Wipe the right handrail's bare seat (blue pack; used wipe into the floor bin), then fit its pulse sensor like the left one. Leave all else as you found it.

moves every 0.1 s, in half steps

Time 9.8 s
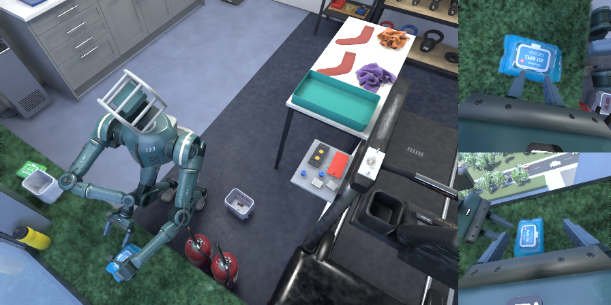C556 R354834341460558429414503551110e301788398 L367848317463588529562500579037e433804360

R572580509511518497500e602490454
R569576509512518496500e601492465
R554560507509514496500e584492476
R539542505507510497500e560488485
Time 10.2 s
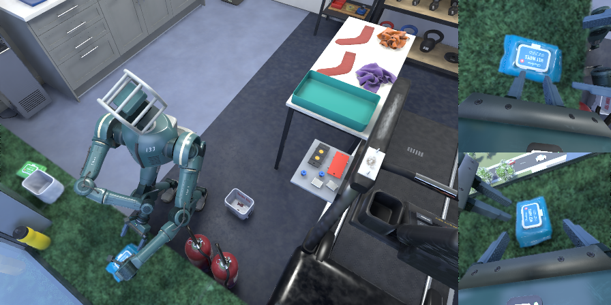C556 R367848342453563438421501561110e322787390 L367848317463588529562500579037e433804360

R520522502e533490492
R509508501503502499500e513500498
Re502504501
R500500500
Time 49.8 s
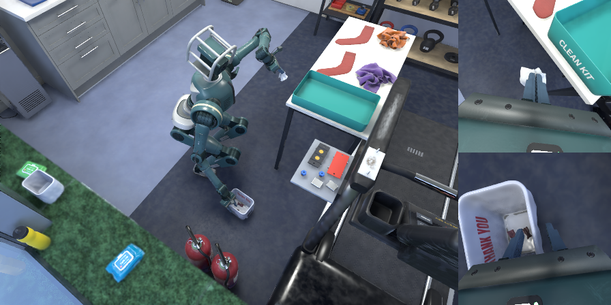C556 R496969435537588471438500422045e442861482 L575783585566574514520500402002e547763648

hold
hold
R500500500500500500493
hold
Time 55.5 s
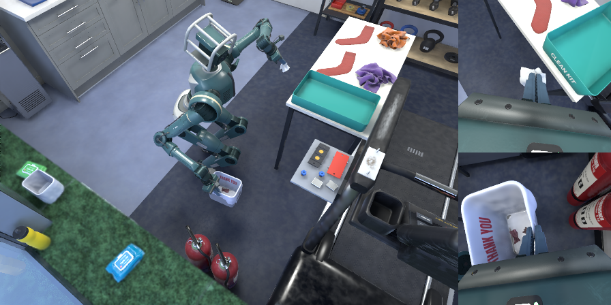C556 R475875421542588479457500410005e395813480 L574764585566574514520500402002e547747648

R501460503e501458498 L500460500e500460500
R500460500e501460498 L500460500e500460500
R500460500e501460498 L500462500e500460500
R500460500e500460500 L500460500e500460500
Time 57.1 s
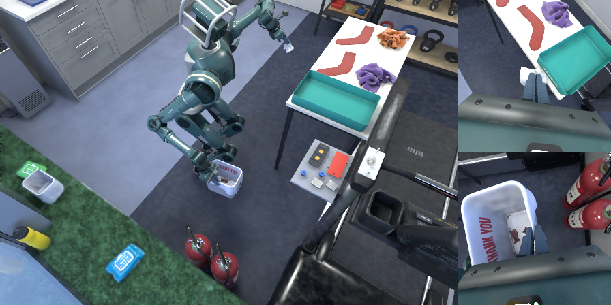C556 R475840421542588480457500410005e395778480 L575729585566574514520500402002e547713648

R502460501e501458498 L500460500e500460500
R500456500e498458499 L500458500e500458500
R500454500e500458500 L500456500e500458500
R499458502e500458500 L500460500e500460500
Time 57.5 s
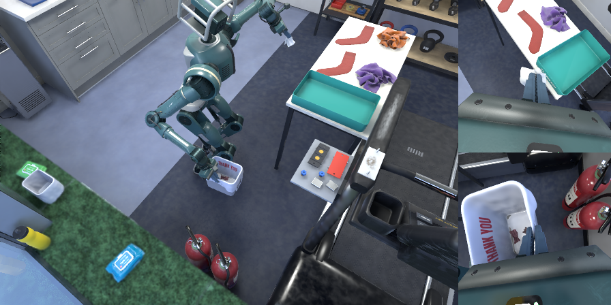C556 R475832421542588480457500410005e395770480 L575722585566574514520500402002e547704648

R499460502e500460500 L500462500e500460500
R500462500e500460500 L500462500e500462500
R500458500e501458498 L500458500e500460500
R500460500e501460498 L500460500e500460500
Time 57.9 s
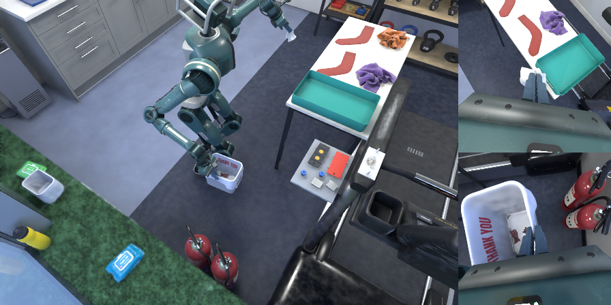C556 R475823422542588480457500410005e395761480 L575712585566574514520500402002e547695648

R500458500e500460500 L500460500e500460500
R500460500e500460500 L500462500e500460500
R500460500e500460500 L500462500e500460500
R500460500e500460500 L499462502e500460500
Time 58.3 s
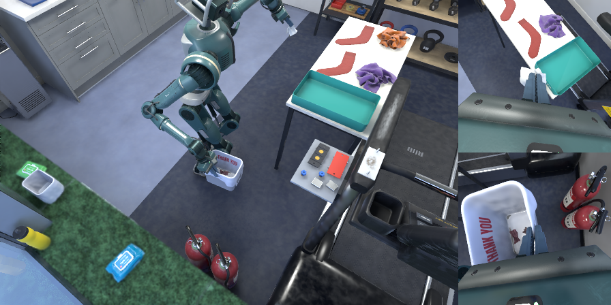C556 R475815421542588480457500410005e395753480 L575704585566574514520500402002e547687648

R502458501e500458500 L499458502e500460500
R501456503e500456500 L500458500e500458500
R499456502e500458500 L500458500e500458500
R500458500e500458500 L500458500e500460500
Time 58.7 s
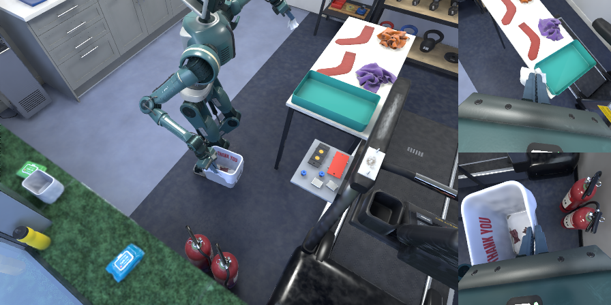C556 R475806422542588480457500410005e395744480 L574695585566574514520500402002e547678648

R500458500e501458498 L500458500e500458500
R500458500e501458498 L500460500e500458500
R500460500e501458498 L500462500e500460500
R500466500e503462499 L500466500e502462501
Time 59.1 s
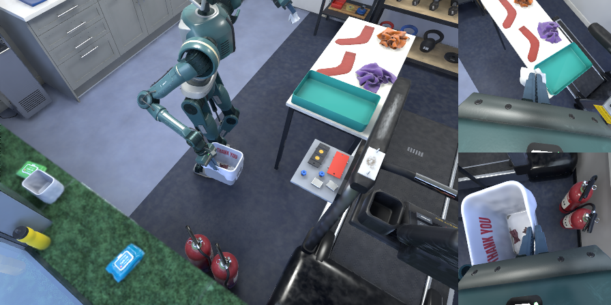C556 R475797422542588480457500410005e396735480 L574686585566574514520500402002e547669648

R500472500e503466499 L502474501e501468503
R500480500e502476501 L500482500e501478503
R500486500e500488500 L499488502e500488500
Re500496500 Le500494500
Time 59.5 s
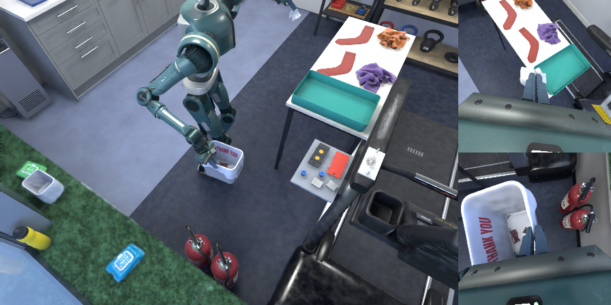C556 R475794421542588480457500410005e396730480 L575683585566574514520500402002e547664648

hold
L500498500
hold
hold
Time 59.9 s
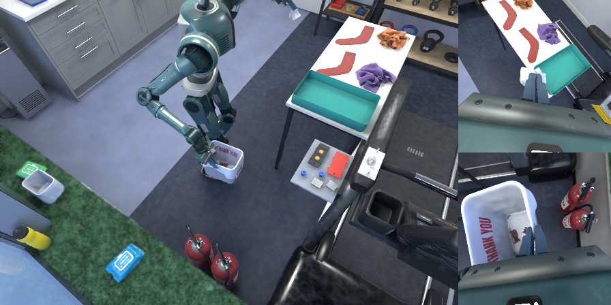C556 R475794421542588480457500410005e396730480 L575683585566574514520500402002e547664648

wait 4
B500499499
B501499498
B502499497
B503499495
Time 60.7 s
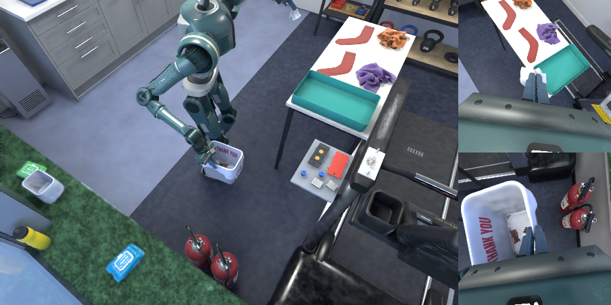C556 R475794421542588479456500410005e396730480 L575683584566574514520500402002e548664647

B504498494
B505498493
B505497493
B505497492
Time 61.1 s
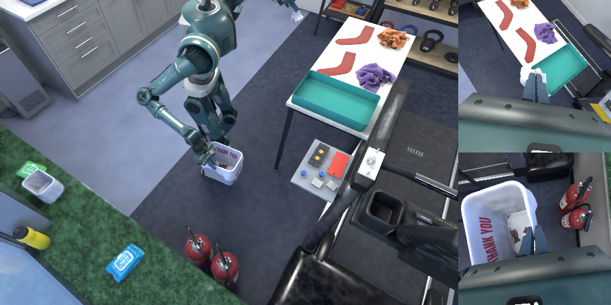C556 R474794420542588479455500411005e396730480 L577683581566574512518500402002e552664644

B506497491
B507497489
B507496488
B507496488
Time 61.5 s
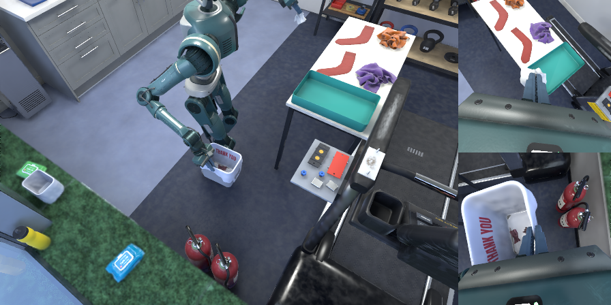C556 R472794417541588477452500412005e396730480 L580683575566574510515500401002e557664639

B508495488
B509495487
B509495486
B509495485
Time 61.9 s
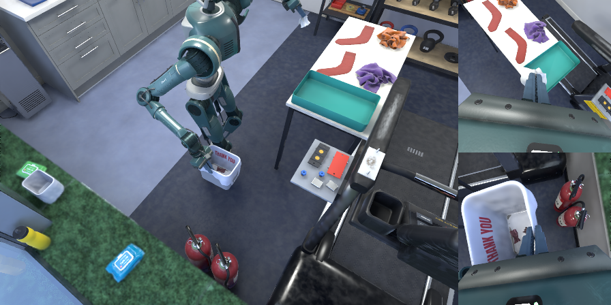C556 R470794414540588476449500414005e396730480 L584683567567574508511500401002e563664633

B509495485
B509495485
B510495485
B510495485
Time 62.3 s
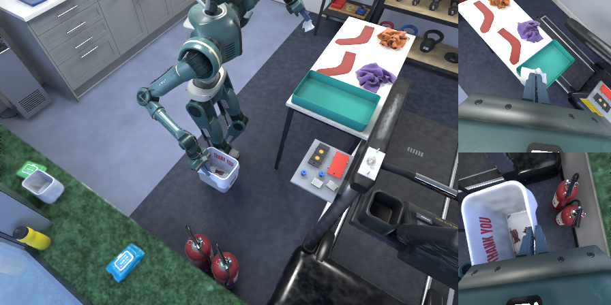C556 R467794410539588474445500417005e396730479 L588683559567574505507500400002e570664625

B510495485
B509495485
B510495484
B510495485
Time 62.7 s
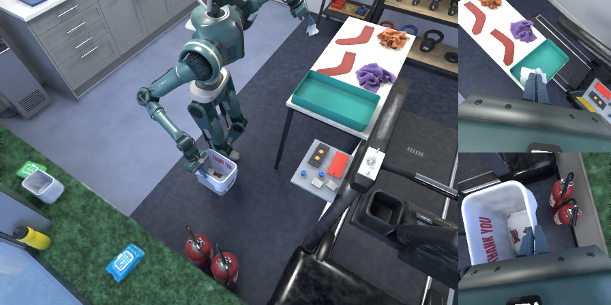C556 R463794407538588472441500419005e396730479 L591683550567574502502500400002e576664617

B509495485
B509495486
B509495486
B508495487
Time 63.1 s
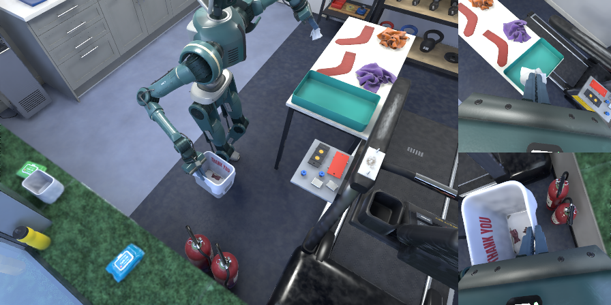C556 R460793404537588470438500422005e397730479 L594683541567574499498500400002e582664609

B508496487
B507496488
B507496489
B506496490
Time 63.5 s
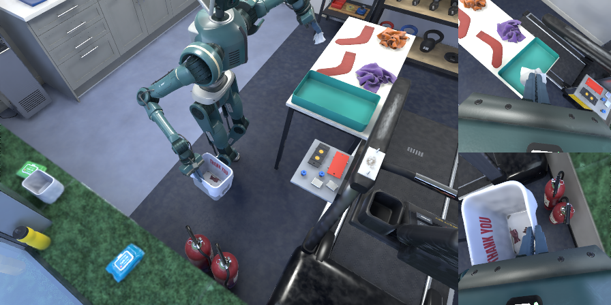C556 R458793402536588469435500424005e396730479 L596683534567574496494500400002e586664602

B506497491
B506497492
B505498493
B504498494
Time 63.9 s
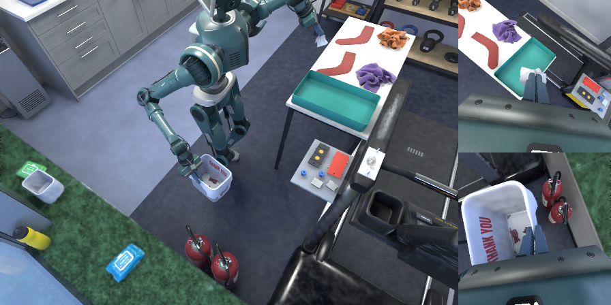C556 R456794400535588468433500426005e397730479 L598683528567574495492500400002e590664597

B503498495
B503499496
B502499497
B501499498
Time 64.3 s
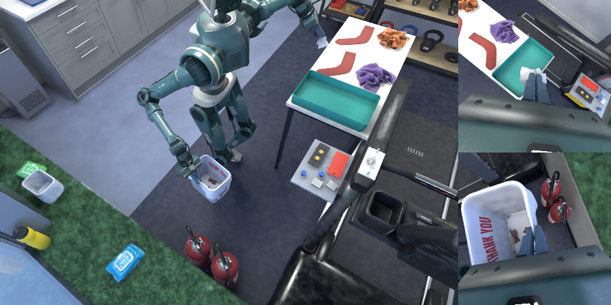C556 R455794399534588468432500427005e397730479 L598683526567574494491500400002e591664594

hold
B500500499
B501500498
B502499497
